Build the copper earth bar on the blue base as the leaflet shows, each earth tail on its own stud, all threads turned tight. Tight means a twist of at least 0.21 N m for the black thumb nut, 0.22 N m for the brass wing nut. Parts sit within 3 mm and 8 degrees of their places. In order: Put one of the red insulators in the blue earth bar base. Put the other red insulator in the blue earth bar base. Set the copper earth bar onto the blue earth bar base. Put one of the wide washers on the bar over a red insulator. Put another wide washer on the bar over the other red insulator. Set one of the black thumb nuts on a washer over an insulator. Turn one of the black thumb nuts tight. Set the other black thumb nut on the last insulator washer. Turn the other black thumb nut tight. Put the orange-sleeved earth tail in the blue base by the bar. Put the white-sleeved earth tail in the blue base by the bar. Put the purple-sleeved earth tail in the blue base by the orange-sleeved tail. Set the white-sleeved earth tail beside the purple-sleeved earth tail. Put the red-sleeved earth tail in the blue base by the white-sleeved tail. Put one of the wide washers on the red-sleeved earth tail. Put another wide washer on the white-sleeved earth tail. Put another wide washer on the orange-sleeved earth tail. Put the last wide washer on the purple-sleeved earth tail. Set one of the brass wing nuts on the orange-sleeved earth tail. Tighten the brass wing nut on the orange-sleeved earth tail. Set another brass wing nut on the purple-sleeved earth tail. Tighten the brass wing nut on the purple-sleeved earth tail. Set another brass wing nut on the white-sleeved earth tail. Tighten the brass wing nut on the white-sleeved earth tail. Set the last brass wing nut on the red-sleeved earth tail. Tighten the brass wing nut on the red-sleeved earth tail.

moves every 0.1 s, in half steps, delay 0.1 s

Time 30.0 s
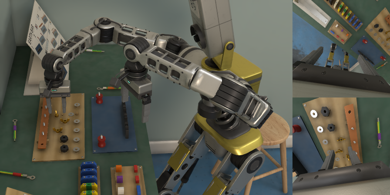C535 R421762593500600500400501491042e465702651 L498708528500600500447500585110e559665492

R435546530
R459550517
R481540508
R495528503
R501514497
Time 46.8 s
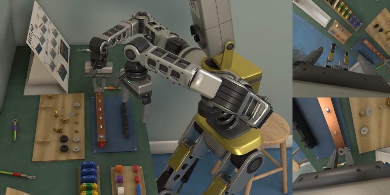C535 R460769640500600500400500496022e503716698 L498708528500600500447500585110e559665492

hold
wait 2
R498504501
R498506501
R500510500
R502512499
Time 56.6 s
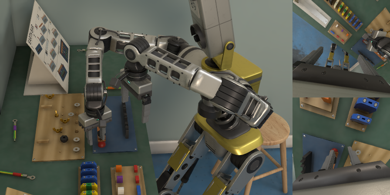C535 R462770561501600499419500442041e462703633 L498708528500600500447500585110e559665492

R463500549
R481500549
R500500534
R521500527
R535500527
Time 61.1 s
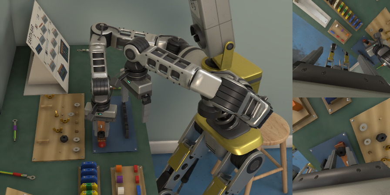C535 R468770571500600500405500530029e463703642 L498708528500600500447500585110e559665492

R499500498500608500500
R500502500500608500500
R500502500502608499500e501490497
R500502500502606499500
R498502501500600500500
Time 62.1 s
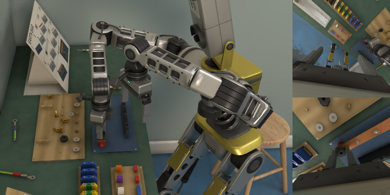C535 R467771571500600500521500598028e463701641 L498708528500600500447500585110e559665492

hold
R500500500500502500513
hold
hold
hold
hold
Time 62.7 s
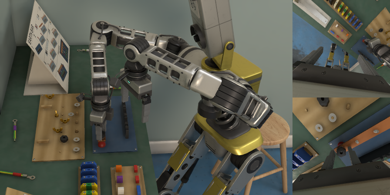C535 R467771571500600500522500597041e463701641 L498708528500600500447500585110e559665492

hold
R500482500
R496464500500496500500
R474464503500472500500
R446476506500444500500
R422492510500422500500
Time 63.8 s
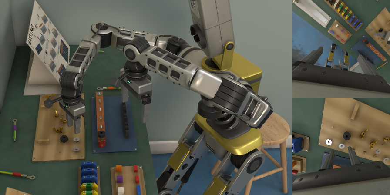C535 R437769574501600500427501568041e463704641 L498708528500600500447500585110e559665492

R457540505501442502500
R480532501499470503500
R496518500
R500508500
hold
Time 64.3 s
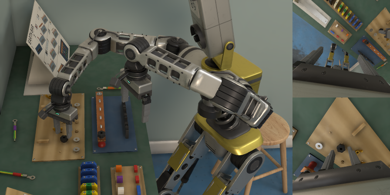C535 R431776575500600500412500547041e462708639 L498708528500600500447500585110e559665492

hold
R502518499
R502536499
R500532500
R499516498
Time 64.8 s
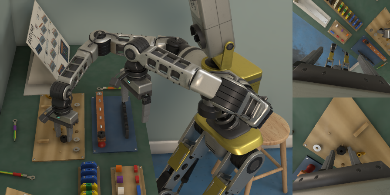C535 R431781575500600500412500547041e462710638 L498708528500600500447500585110e559665492

R499506498
hold
hold
R500500500500500500460
hold
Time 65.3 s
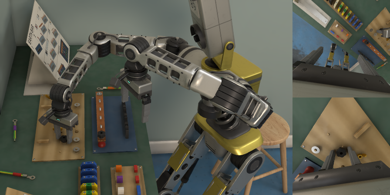C535 R431782575500600500412500547037e462711638 L498708528500600500447500585110e559665492

hold
hold
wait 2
R500484500
R502468504500496500500
R510458519500478500500
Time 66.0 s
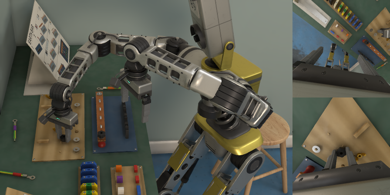C535 R431778575500600500411500546029e462709639 L498708528500600500447500585110e559665492

R519454540500456500500
R528454565500436500500e515472571
R536458585502422499500e525482593
R544466599502414499500e535494604
R544470603502412499500e544498603
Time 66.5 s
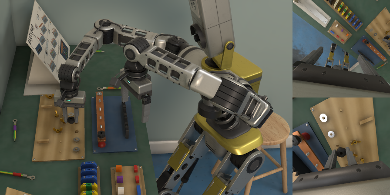C535 R440767593499600500401499487029e467705660 L498708528500600500447500585110e559665492

R545476605501412497500
R548478606501412497500
R549484608502410499500
R546488607502410499500
R545496605502414499500
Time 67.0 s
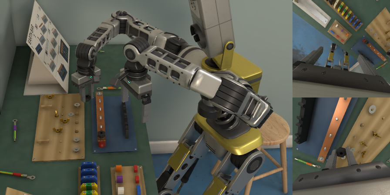C535 R452762621500600500443500418029e485709686 L498708528500600500447500585110e559665492

R542504600502418499500
R534516581502430499500
R524526557502444499500
R512528530500468500500
R506522511
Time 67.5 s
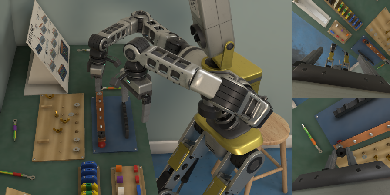C535 R460766640500600500495500400029e503714698 L498708528500600500447500585110e559665492

R501512502
hold
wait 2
R500502500
R497506499502500499500
R498510501
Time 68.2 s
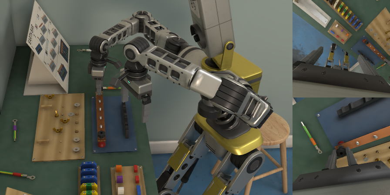C535 R460768640500600500495500400029e503714698 L498708528500600500447500585110e559665492

R498512501
R500510500
hold
hold
R499504498500544500500e502508499
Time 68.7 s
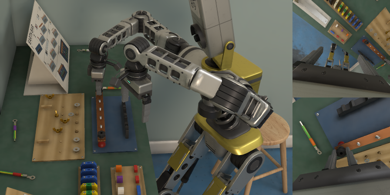C535 R460770640500600501495501400029e503714698 L498708528500600500447500585110e559665492

R499504498500588500500
R499504498500606500500
R499504498500608500500
R499504498498610501500
R499504498498610501500
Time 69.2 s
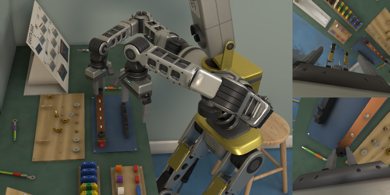C535 R460770640501600500425501434029e503715698 L498708528500600500447500585110e559665492

R499504498500610500500e502506499
R499504498500602500512
R500504500500564500500
R500504500500524500500
hold
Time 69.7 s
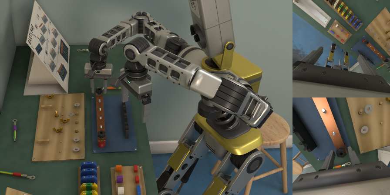C535 R460770640501600500400501506041e503715698 L498708528500600500447500585110e559665492

R498498501
R490496512
R483494516501500502500
R486496491
R489498463
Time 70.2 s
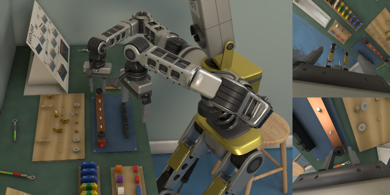C535 R458770642501600500400501507042e502715698 L498708528500600500447500585110e559665492

R485498458
R477498474
R464498492
R456498503
R462498514
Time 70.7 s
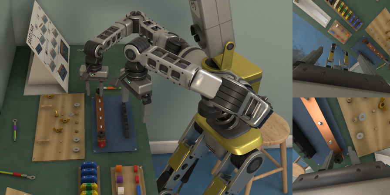C535 R455770635501600500400501507042e496713694 L498708528500600500447500585110e559665492

R478498523
R493498542
R506498558
R517498548
R523498526
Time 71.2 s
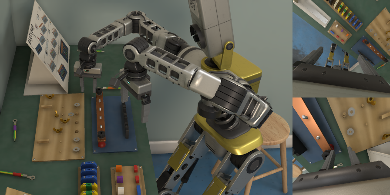C535 R449770644499600500400499508040e500714697 L497708528500600500447500585110e559665492

R533498507
R542498498
R536498487
R524498473
R509498454
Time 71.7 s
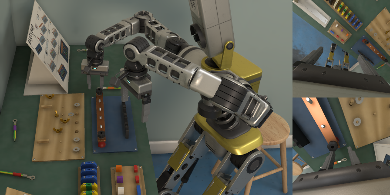C535 R456770646499600501400499507041e505715699 L498708528500600500447500585110e559665492

R496498438
R484498449
R478498471498502501500
R463498490
R454498502
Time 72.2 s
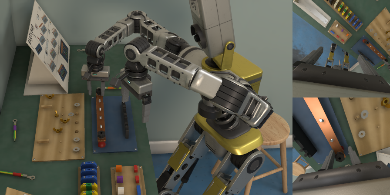C535 R456770635501600500400501507042e496713694 L498708528500600500447500585110e559665492

R462498514
R479498520
R492498540
R504498559
R516500551e538514520
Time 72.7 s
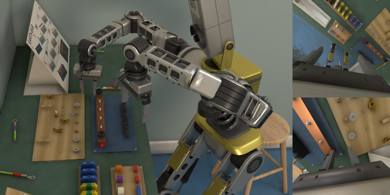C535 R449770641499600499400499508040e498713696 L497708528500600500447500585110e559665492

R523498526e528512514
R533498507e521510509
R541498496e522508511
R536500487
R523500476
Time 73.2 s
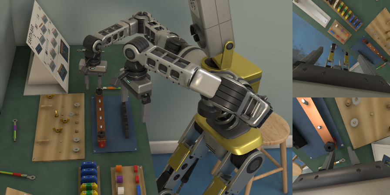C535 R455770647499600501400499508041e505716699 L498708528500600500447500585110e559665492

R509500452
R496498437
R483498448
R484498474
R499498507
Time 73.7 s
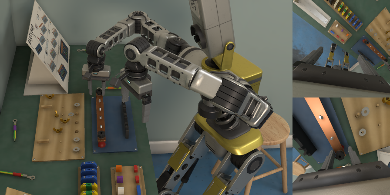C535 R457771636501600501400501507042e497714695 L498708528500600500447500585110e559665492

R519500531
R519500531
hold
hold
hold
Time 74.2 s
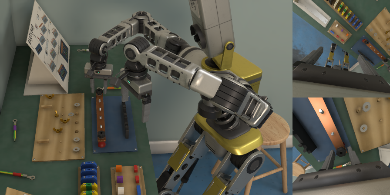C535 R460771640500600500400500507041e503715698 L498708528500600500447500585110e559665492

R500500500500500500460
hold
R500500500
hold
R500500500500504500500
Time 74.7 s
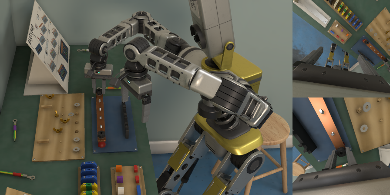C535 R460771640500600500400500507029e503715698 L498708528500600500447500585110e559665492

R500500500500526500500
R500500500500554500500
R500500500500580500500
R500500500500596500500
R500500500500602500500e500506500 Le500498500
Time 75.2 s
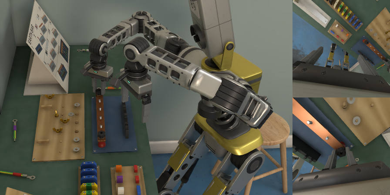C535 R460771640500600500419500558029e503715698 L498708528500600500447500585110e559665492

R500500500500606500500
R500500500500608500500
R500500500500608500500
R500500500500608500500
R500500500500608500500e498502496
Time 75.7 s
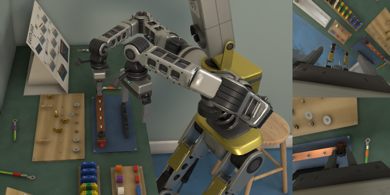C535 R460771640500600500504500600029e503715698 L498708528500600500447500585110e559665492

R500500500500606500500
R500500500500602500500
R500500500500586500500
R499500498500568500500
R499500498500540500500
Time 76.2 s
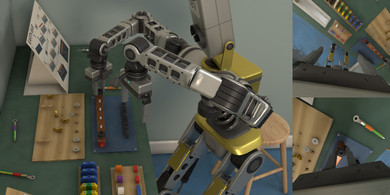C535 R460771640500600500573500569029e503715698 L498708528500600500447500585110e559665492

R499500498500518500500
hold
hold
R500500500500504500513
hold
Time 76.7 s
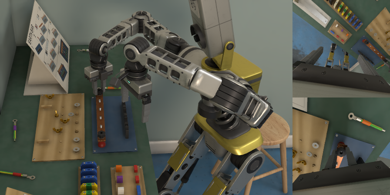C535 R460771640500600500580500560042e503715698 L498708528500600500447500585110e559665492

hold
hold
R500500500500500500500
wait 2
R500482500e502508499
R502464504500496500485
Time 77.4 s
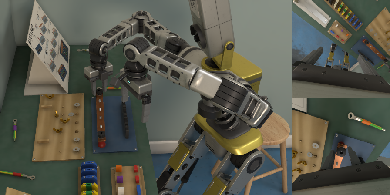C535 R460769640500600500581500559041e503715698 L498708528500600500447500585110e559665492

R507464521500478500500
R517478545500456500500
R526494570500436500500
R531510588500424500500e588530525
R533528591502418499500e593528521
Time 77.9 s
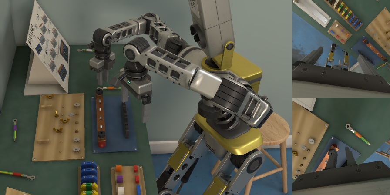C535 R465765654500600500548500588026e517720703 L498708528500600500447500585110e559665492

R530542581500418500500e586522513
R521550557500430500500e563510507
R513552532500446500500e532504501
R505542513502468499500
R502526504
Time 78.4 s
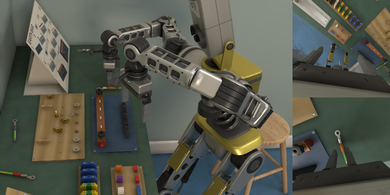C535 R470777667500600500494500600026e531723705 L498708528500600500447500585110e559665492

R500512500
hold
hold
hold
R501516497
R501532497499500503500
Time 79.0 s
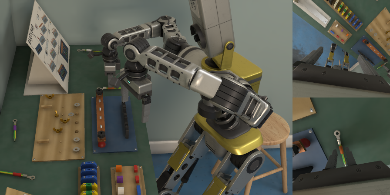C535 R470779667500600500494500600026e531723705 L498708528500600500447500585110e559665492

R500528500
R501516502
hold
hold
R499500498500500500482
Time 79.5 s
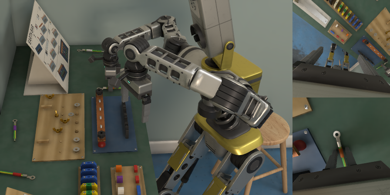C535 R470784667499600500494500600026e532723705 L498708528500600500447500585110e559665492

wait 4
R500500500500500500497
hold
hold
R500486500
R500468500e502506499
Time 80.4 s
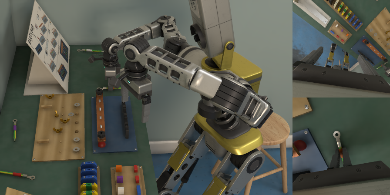C535 R470784667499600500494500600011e531723705 L498708528500600500447500585110e559665492

R502452492e496508497
R502442478500498500500
R504436452
R507440428500498500500
R508452409500496500500
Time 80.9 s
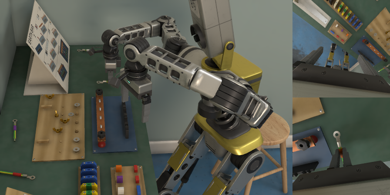C535 R471771662499600500493500600011e529723705 L498708528500600500447500585110e559665492

R510466400e413482481
R511480394500498500500e404478474
R511492399500496500500
R509508416
R506520440
